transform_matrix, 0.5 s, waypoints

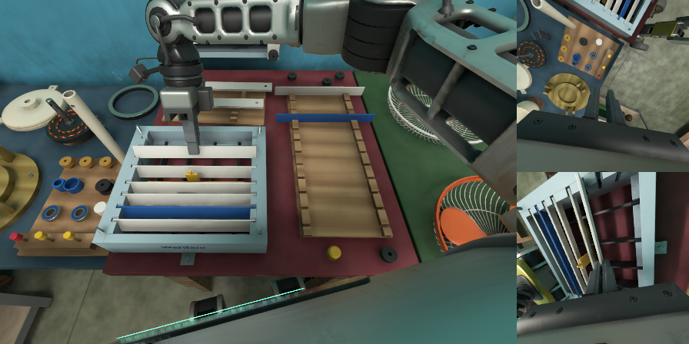R 417 42 81, -41 10 -91, 88 -21 -42, 3. L 340 349 277, 0 0 -100, -100 0 0, 13. Base. Head -13 57. Camera 108 -16 439, 52 -12 -84, -23 -97 0
right matrix: 0.231 0.882 -0.411 0.417 0.973 -0.209 0.098 0.042 0.001 -0.422 -0.906 0.081; gripper: 0.003
left matrix: -0.001 -1.000 0.002 0.340 -1.000 0.001 0.002 0.349 -0.002 -0.002 -1.000 0.277; gripper: 0.013
base: 0.000 0.000 0.000
head: -0.231 1.002

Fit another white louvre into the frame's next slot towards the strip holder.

right matrix: 0.232 0.882 -0.411 0.408 0.973 -0.209 0.099 0.044 0.001 -0.422 -0.906 0.061; gripper: 0.000
